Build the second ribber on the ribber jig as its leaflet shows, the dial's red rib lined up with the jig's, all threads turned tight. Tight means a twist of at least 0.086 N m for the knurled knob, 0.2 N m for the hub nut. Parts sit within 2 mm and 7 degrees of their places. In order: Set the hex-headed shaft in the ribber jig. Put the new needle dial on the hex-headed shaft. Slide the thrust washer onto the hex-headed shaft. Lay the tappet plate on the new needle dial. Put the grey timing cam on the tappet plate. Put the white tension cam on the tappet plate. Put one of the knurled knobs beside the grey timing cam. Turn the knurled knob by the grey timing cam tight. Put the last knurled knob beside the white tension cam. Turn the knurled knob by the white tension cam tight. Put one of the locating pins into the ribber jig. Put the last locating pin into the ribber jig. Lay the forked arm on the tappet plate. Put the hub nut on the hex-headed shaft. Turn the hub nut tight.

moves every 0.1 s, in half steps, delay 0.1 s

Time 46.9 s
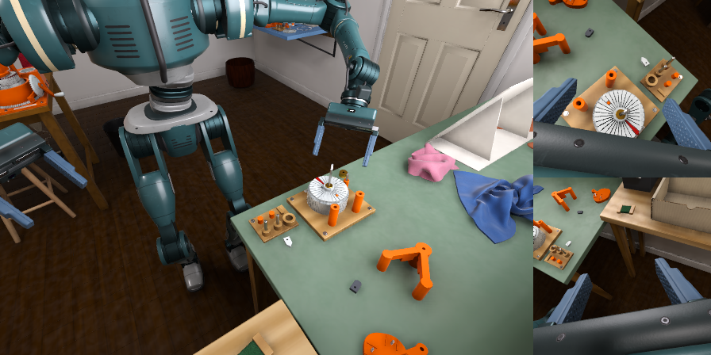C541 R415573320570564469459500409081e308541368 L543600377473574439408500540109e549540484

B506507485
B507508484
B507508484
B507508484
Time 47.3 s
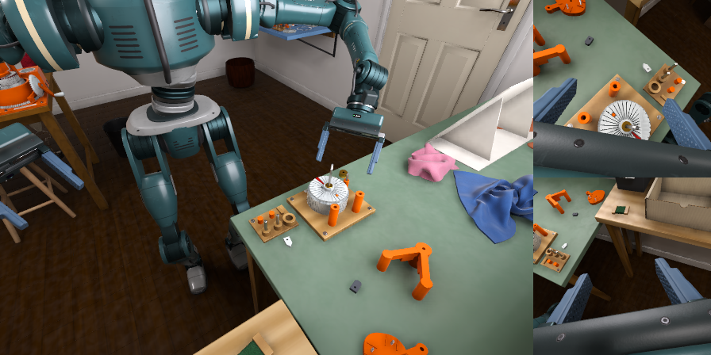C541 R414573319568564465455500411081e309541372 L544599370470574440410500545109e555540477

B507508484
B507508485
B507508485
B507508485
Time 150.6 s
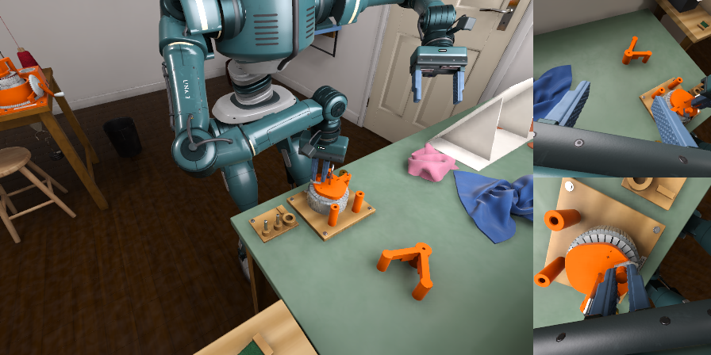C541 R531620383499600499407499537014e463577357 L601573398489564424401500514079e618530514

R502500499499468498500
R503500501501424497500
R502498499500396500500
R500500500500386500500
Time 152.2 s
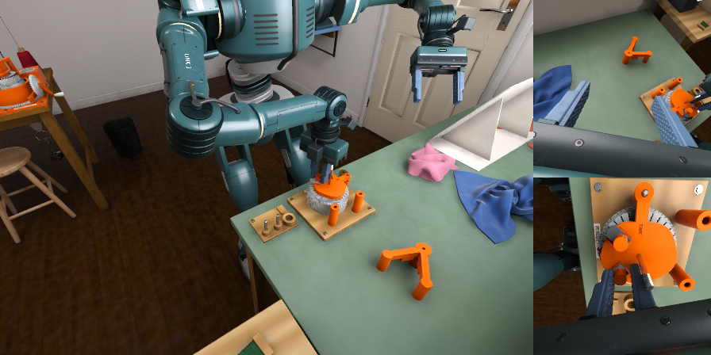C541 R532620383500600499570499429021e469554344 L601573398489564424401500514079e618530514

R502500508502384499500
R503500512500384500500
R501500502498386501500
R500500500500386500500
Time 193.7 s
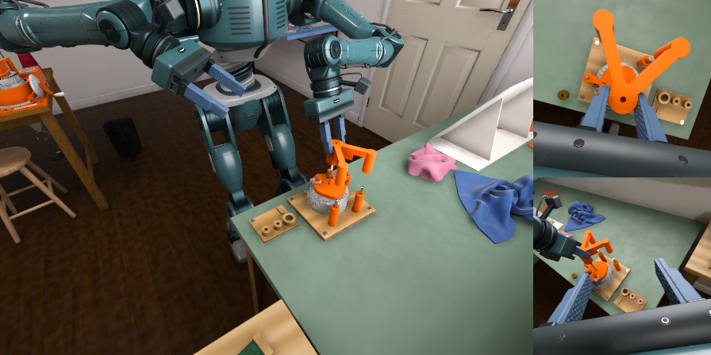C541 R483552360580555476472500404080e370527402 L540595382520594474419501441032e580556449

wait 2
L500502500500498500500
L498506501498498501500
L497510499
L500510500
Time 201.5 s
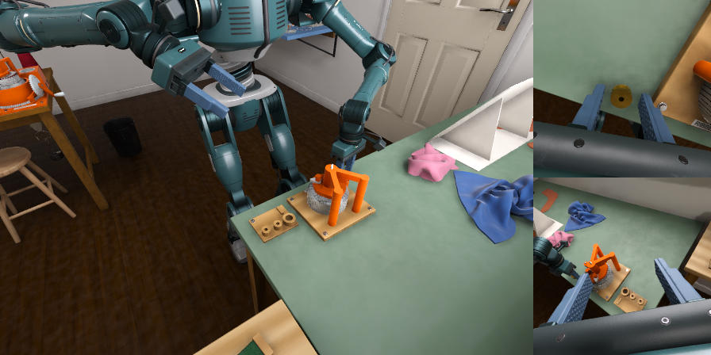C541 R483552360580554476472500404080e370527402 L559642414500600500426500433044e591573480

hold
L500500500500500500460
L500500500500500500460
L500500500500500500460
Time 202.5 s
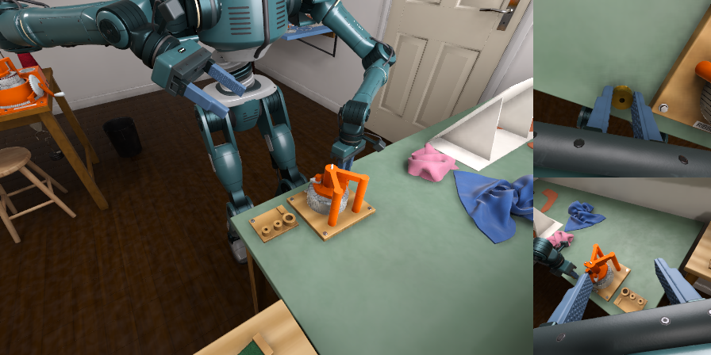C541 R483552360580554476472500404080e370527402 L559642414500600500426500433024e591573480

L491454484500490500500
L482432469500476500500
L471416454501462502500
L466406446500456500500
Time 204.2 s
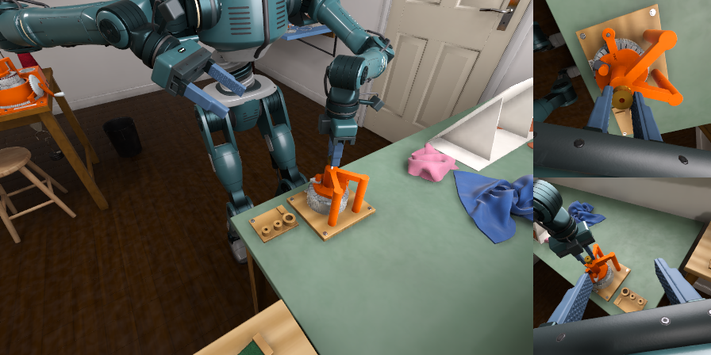C541 R483552360580554476472500404080e370527402 L540604382499600500504500400024e574561447

L502508503502500499500
L501508502
L497506499
L497506499
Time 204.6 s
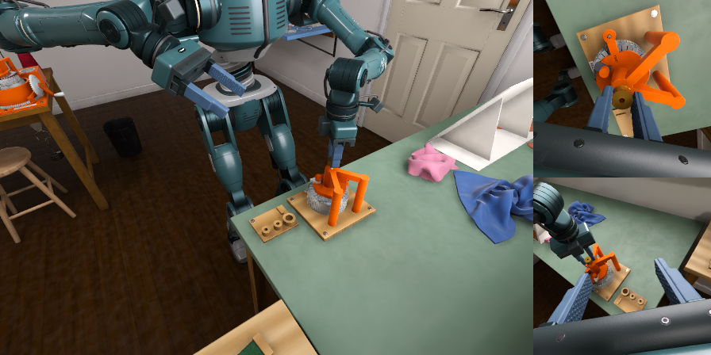C541 R483552360580554476472500404080e370527402 L540605382500600501504501400024e574561447

L497506499
L500508500
L500508500
L500508500
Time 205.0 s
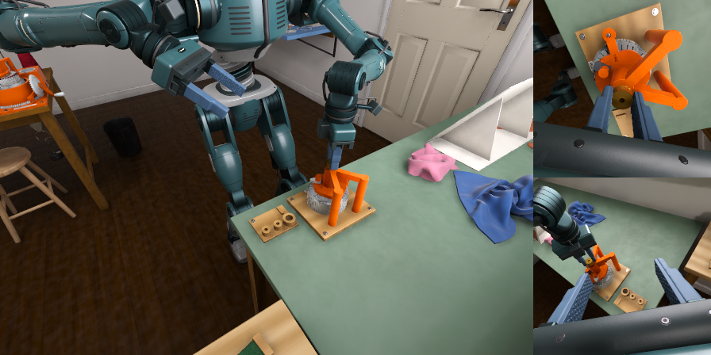C541 R483552360580554476472500404080e370527402 L539607382500600501504501400024e574562447

L500506500
hold
hold
L500504500500544500500
L500504500500588500500
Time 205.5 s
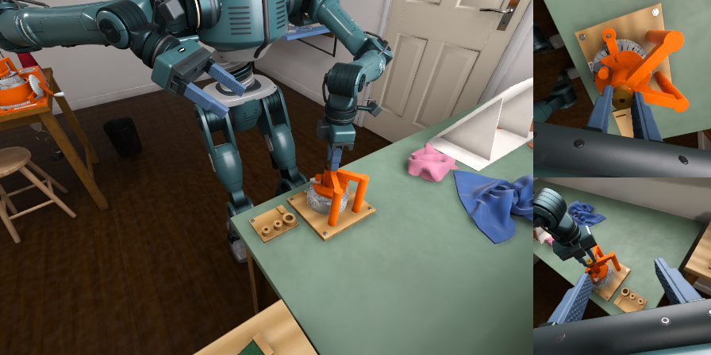C541 R483552360580554476472500404080e370527402 L539607382500600501504501400024e574562448

L500504500500604500500
L500504500500606500500
L500504500500608500500
L501504502501606502500
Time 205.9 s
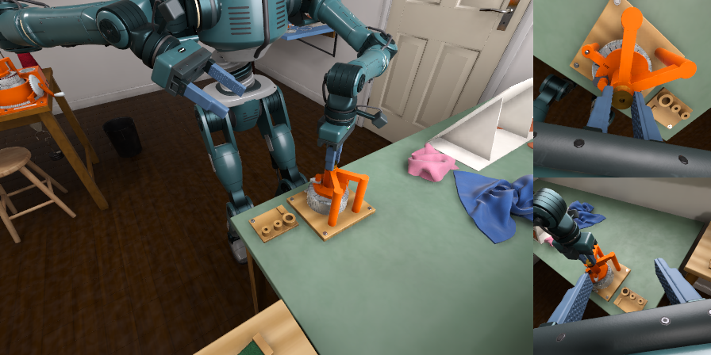C541 R483552360580554476472500404080e370527402 L539607382500600501437501422024e576558447

L501504502501606502500
L501506502500606500500
L501506502502608499500
L501506502502608499500
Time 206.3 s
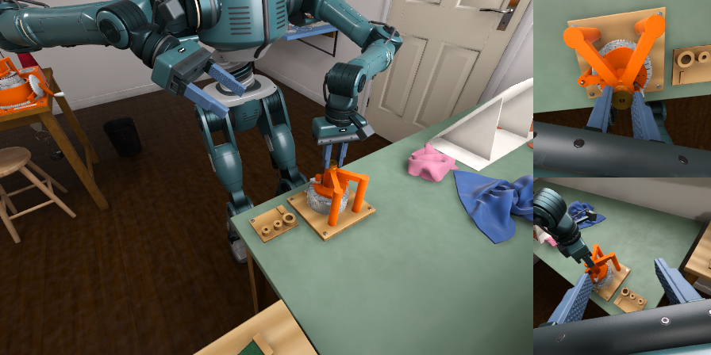C541 R483552360580554476472500404080e370527402 L539607382500600500401500490024e578554446

L501506502502606499500
L501506502503606501500
L501506502503606501500e502494499
L501506502502606499500
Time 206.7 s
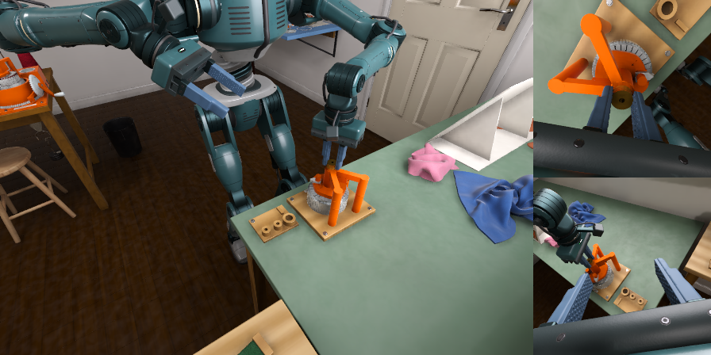C541 R483552360580554476472500404080e370527402 L539607382500600500417500556024e578550445

L501506502502608499500
L501506502503608501500
L501506502503606501500
L501506502501608502500
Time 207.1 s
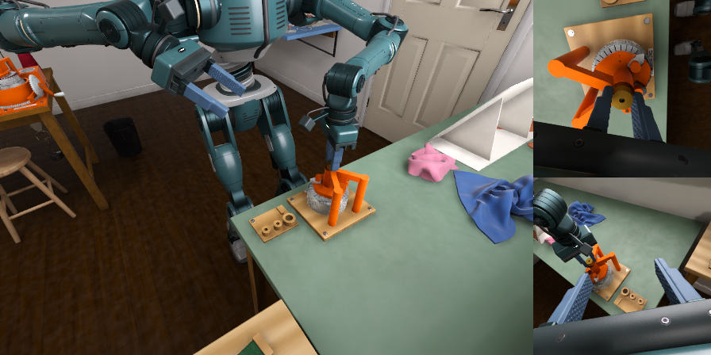C541 R483552360580554476472500404080e370527402 L539607382500600501481499598024e579548445

L501506502501608502500
L501506502502608499500
L501506502502608499500
L501506502503606501500
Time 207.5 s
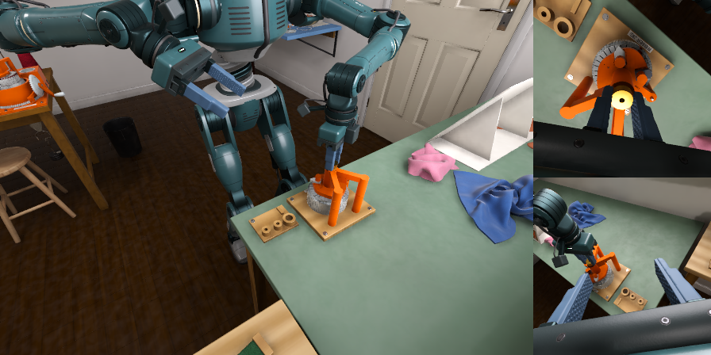C541 R483552360580554476472500404080e370527402 L539607382500600500557500582024e579545444

L501508502503606501500
L501508502502600499500
L501508502502562499500
L501508502500522500500
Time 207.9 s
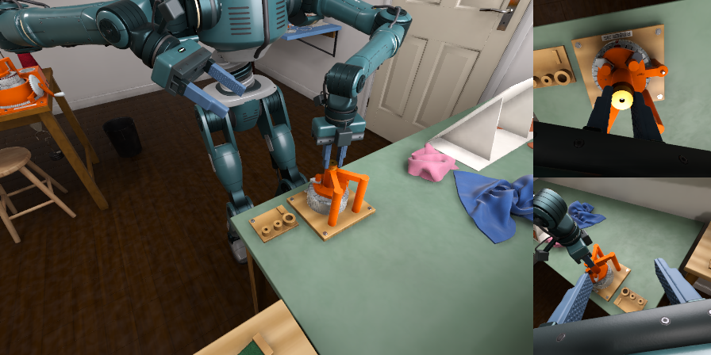C541 R483552360581554476472500404080e370527402 L539607382500600500600500509024e580543444

hold
hold
L500500500
hold
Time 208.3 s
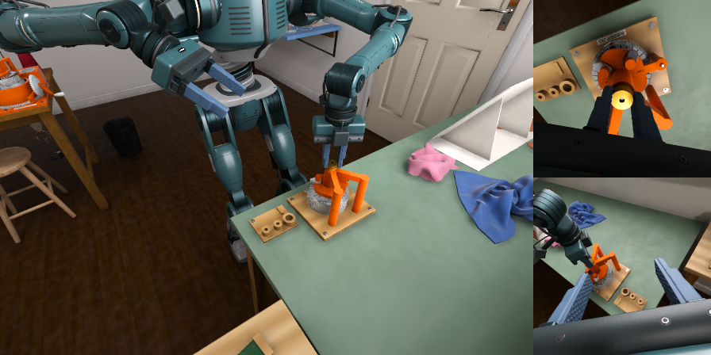C541 R483552360580554476472500404080e370527402 L539607382500600500600500499024e580543444

hold
hold
L500500500500500500510
L500500500500500500508
hold
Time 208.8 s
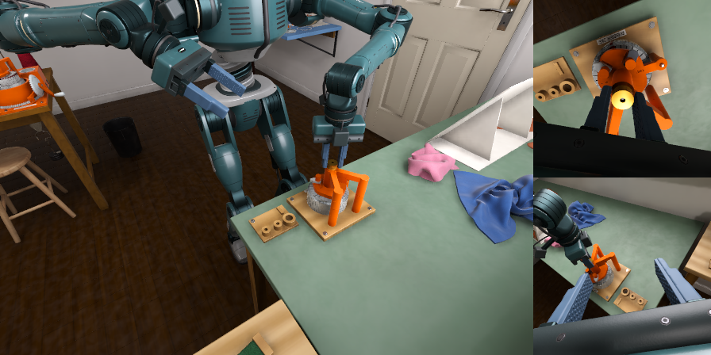C541 R483552360580554476472500404080e370527402 L539607382500600500600500499028e580543444

hold
L500500500500496500500
L502504499502462499500
L503506501500418500500
L501504502500394500500
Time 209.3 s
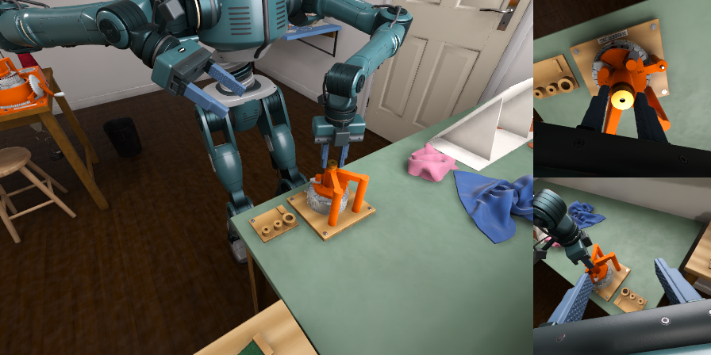C541 R483552360580554476472500404080e370527402 L539607382500600501599500511032e580543444

L500502500500388500500
L500502500500386500500
L500500500499384498500
L500498500499384498500
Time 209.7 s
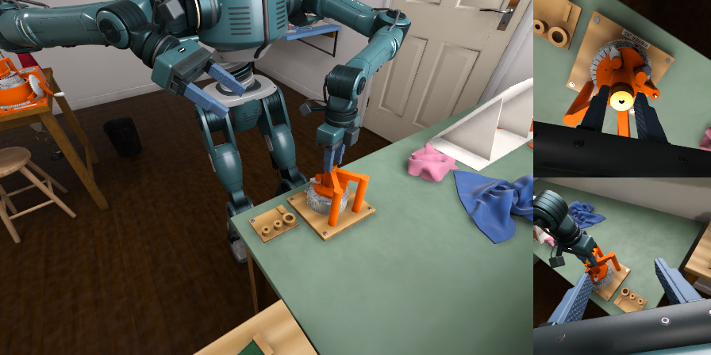C541 R483552360580554476472500404080e370527402 L539608382500600501560499580032e579545444

L499500498499388498500
L500500500500388500500
L500500500498386501500
L500500500497386499500
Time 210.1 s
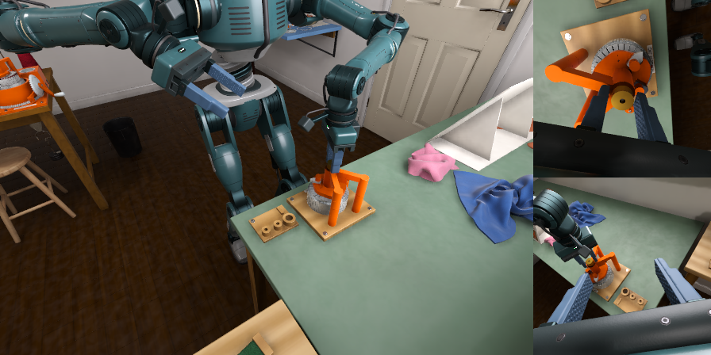C541 R483552360580554476472500404080e370527402 L539608382500600502479498598032e579547445

L500500500499386498500
L500500500500384500500e495520503
L499500498500386500500
L500500500499386498500
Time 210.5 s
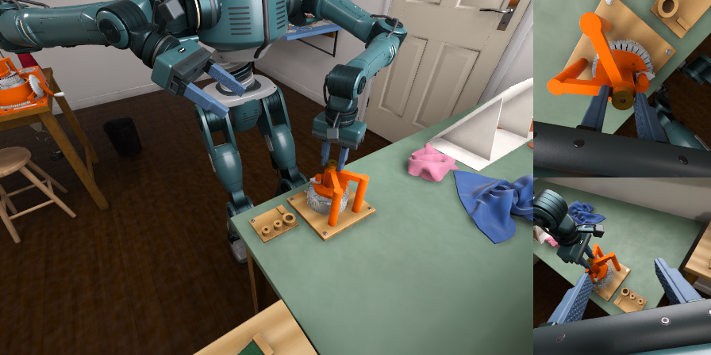C541 R483552360580554476472500404080e370527402 L540608382500600501412499548032e579550446

L498500501499386498500
L500500500499386498500
L500500500500386500500
L499498498498386501500
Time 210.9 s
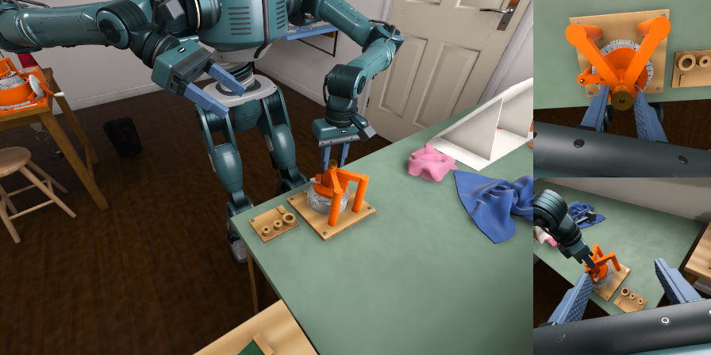C541 R483552360580554476472500404080e370527402 L540608382500600501407500464032e577554446

L499500498500386500500
L500500500499388498500
L500500500499390498484
L500500500500422500500
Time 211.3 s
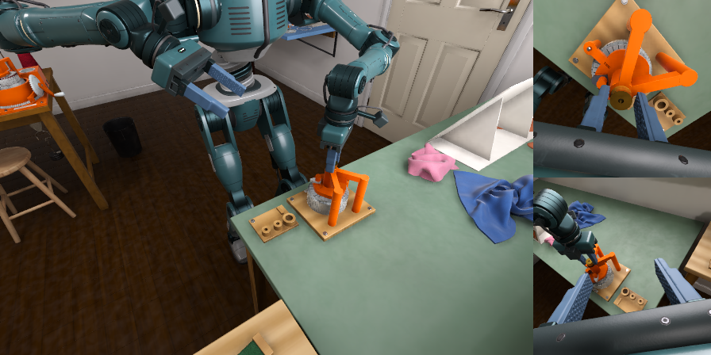C541 R483552360580554476472500404080e370527402 L540608382500600501465501406032e576557447

hold
L500500500500494500500
L500500500500502500500
L500500500500538500500
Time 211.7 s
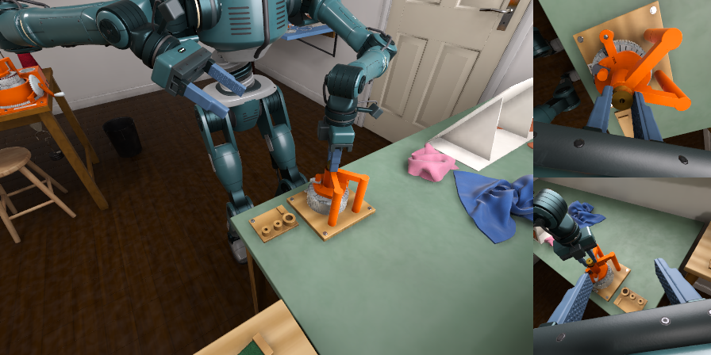C541 R483552360580554476472500404080e370527402 L539608382500600501499501400025e575559447

L500500500500584500500
L500500500500608500500
L500500500500612500500e506488499
L500500500500612500500
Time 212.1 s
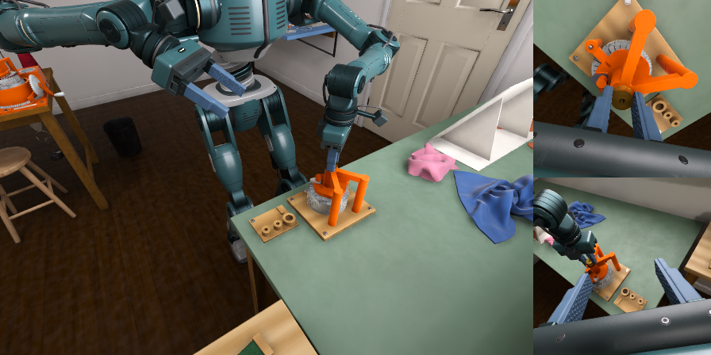C541 R483552360580554476472500404080e370527402 L539608382500600501459501409025e577556446

L500500500500610500500
L501502502500586500500
L501502502500558500500
L500502500502542499500
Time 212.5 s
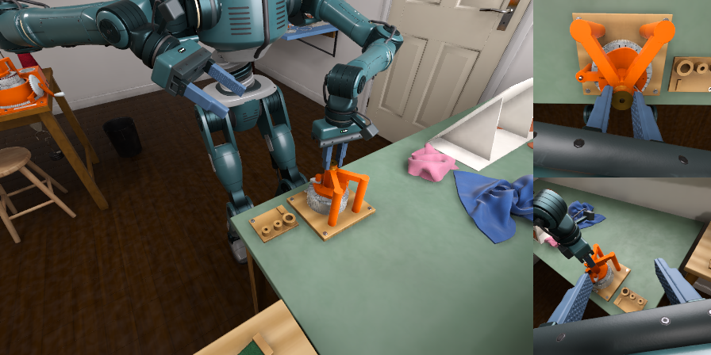C541 R483552360580554476472500404080e370527402 L539608382500600500404500472025e578553446

L500502500502538499500
L500502500502538499500
L501502502500540500500
L501502502500562500500
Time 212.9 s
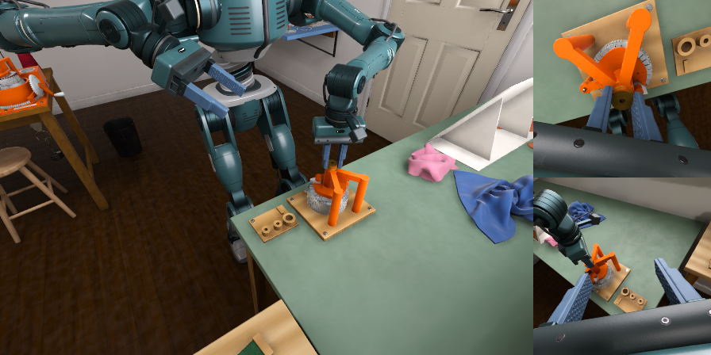C541 R483552360580554476472500404080e370527402 L539608382500600501400500503025e578552446

L503502501502590499500
L502502499502608499500
L500502500502612499500
L500502500500612500500
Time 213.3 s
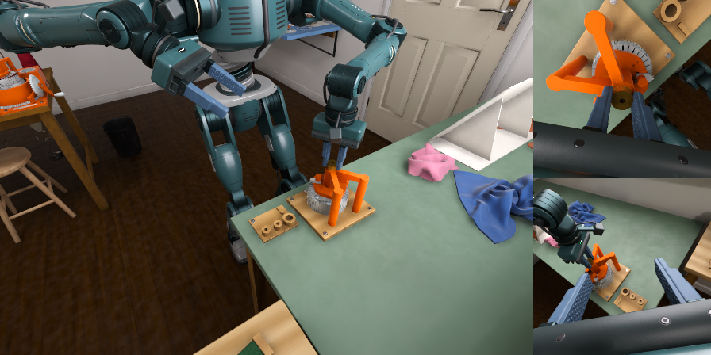C541 R483552360580554476472500404080e370527402 L539608382500600501420499560025e579549445

L501502502500614500500
L501502502502614499500
L502502499502614499500
L503502501503612501500
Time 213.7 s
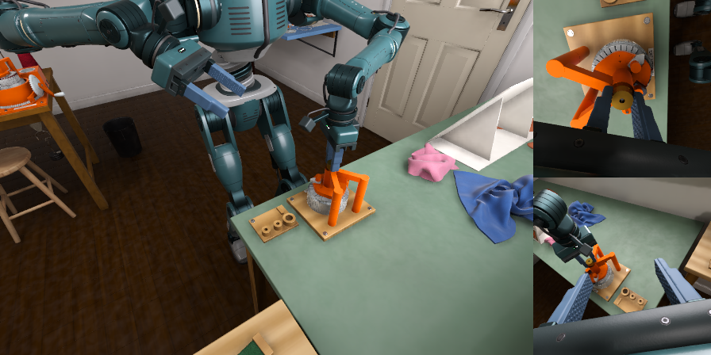C541 R483552360580554476472500404080e370527402 L539608382500600500492500600025e579546445

L501502502503612501500
L501502502502612499500
L501502502502614499500
L501502502502612499500
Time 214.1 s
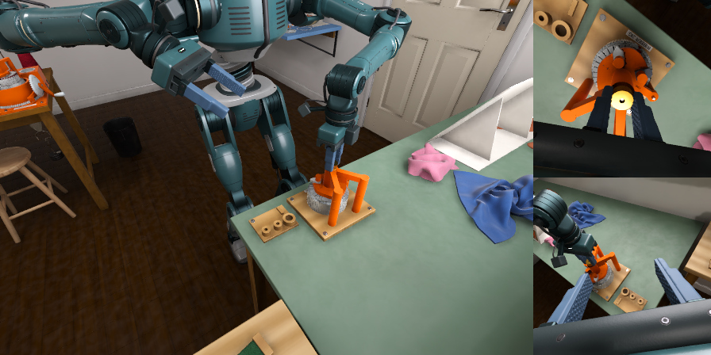C541 R483552360580554476472500404080e370527402 L539608382500600500569500572025e580544444

L501502502502608499500
L501502502502574499500
L503502501502530499500
L503502501502506499500
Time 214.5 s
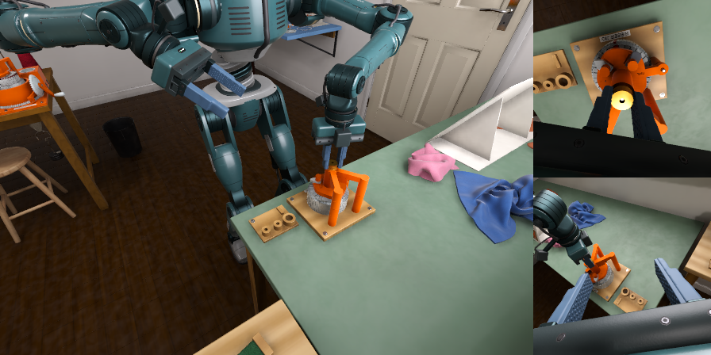C541 R483552360580554476472500404080e370527402 L539608382500600500600500508025e580542444

hold
L501502502502500499510
L501502502502500499508
L500502500
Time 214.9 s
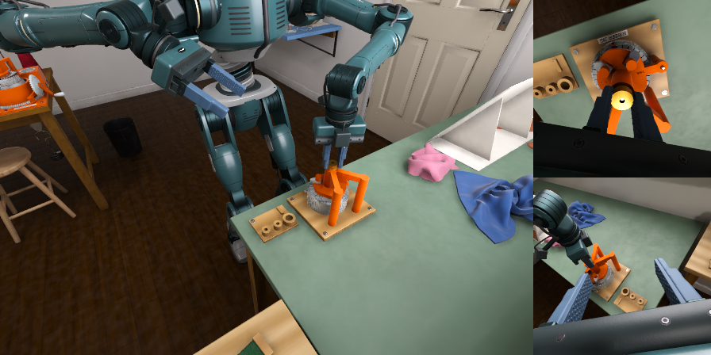C541 R483552360580554476472500404080e370527402 L539608382500600500600500504026e580542444

hold
L499500498500496500500
L500500500499460498500e499510503
L500500500499416498500
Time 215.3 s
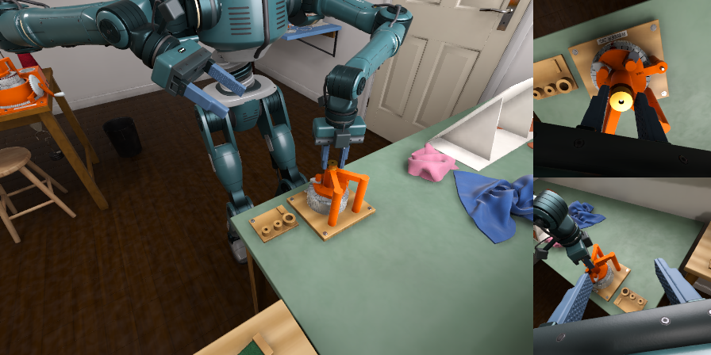C541 R483552360580554476472500404080e370527402 L540608382500600501600500506033e580542444

L500500500499394498500
L499498498498388501500
L500500500498386501500
L500500500499384498500
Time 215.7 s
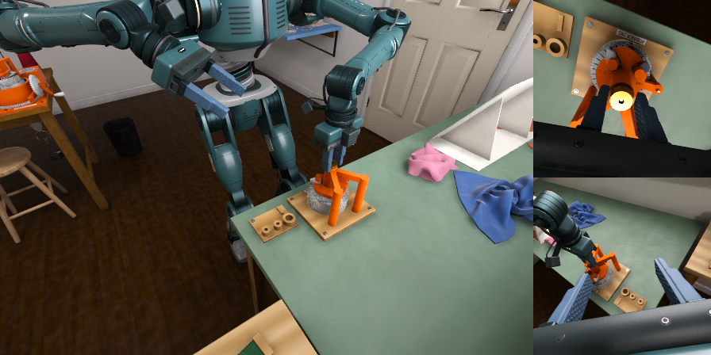C541 R483552360580554476472500404080e370527402 L539608382500600501572499570033e579545444

L500500500499386498500
L499500498500386500500
L500500500500386500500
L500500500499386498500
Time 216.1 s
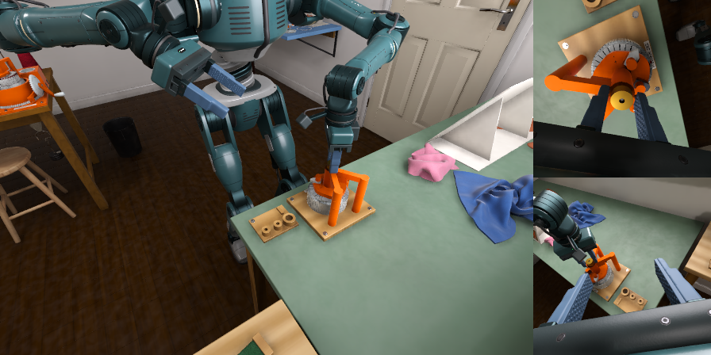C541 R483552360580554476472500404080e370527402 L540608382500600501494499600033e579547445

L500498500497386499500
L499500498497386499500
L500500500500386500500
L500500500500386500500
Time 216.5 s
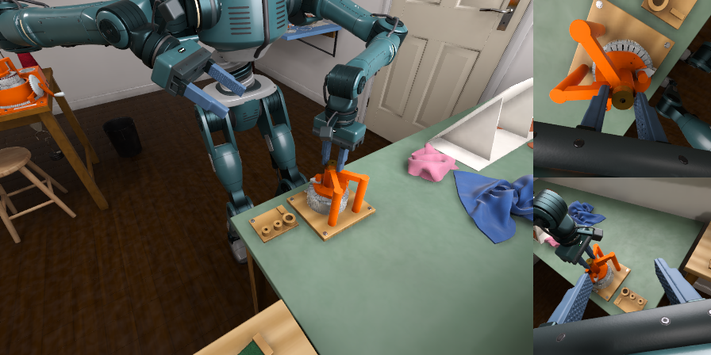C541 R483552360580554476472500404080e370527402 L540608382500600501420500561033e579549445

L500500500499386498500
L498500501499386498500e493522504
L499500498498386501500
L499500498498388501500
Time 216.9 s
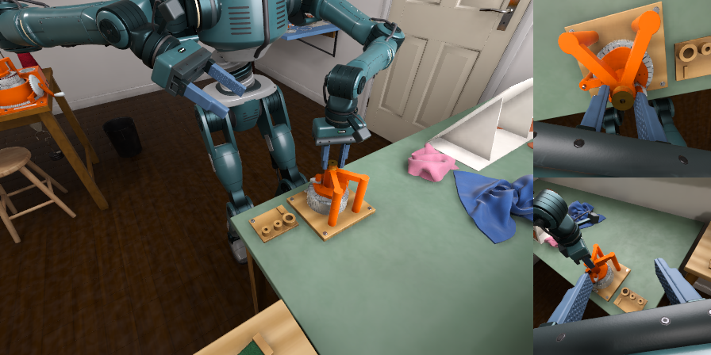C541 R483552360580554476472500404080e370527402 L540608382500600501402500479033e578553446

L500500500500386500500
L498500501500386500500
L500500500500386500500
L499500498499390498483
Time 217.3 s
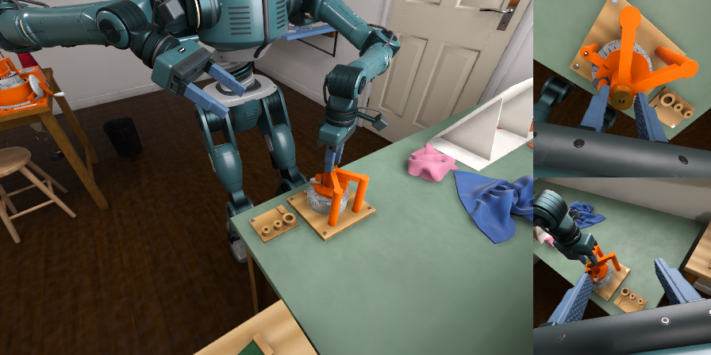C541 R483552360580554476472500404080e370527402 L539608382499600501452500412033e576557447

L500500500499424498500
L500500500500470500500
hold
L500500500500504500500
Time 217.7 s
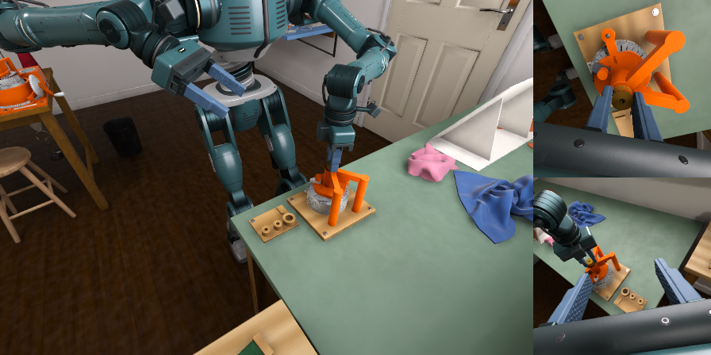C541 R483552360580554476472500404080e370527402 L539608382500600500505500400025e575559447

L500500500500540500500
L500500500502584499500
L500500500503606501500
L501500502503614501500
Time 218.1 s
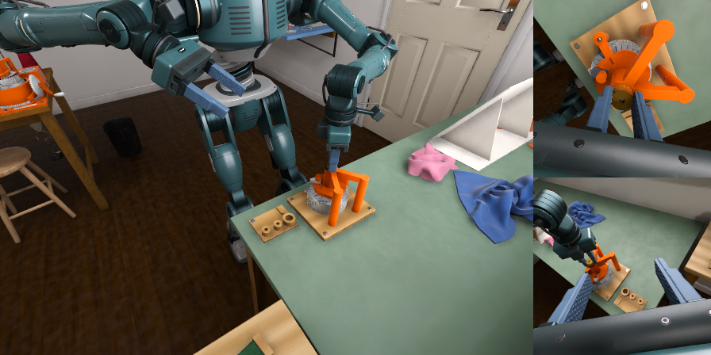C541 R483552360580554476472500404080e370527402 L539608382500600500475500403025e576558447

L501500502500612500500
L501502502500614500500
L501502502502614499500
L503502501502614499500
